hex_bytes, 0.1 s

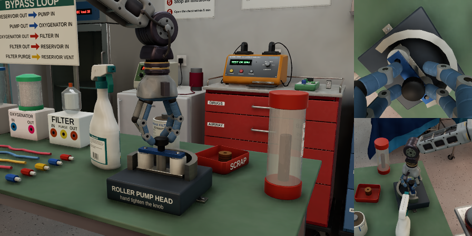R -46 214 820, 0 100 0, 89 0 46, 28, tips 18 -22 146, 18 22 147, -18 24 147, -18 -24 147. Base. Camera 352, 0 20 98, 100 0 0

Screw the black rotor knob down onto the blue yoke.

7F68307FF801802AD0C82800800800800800800800800800800800800800800800
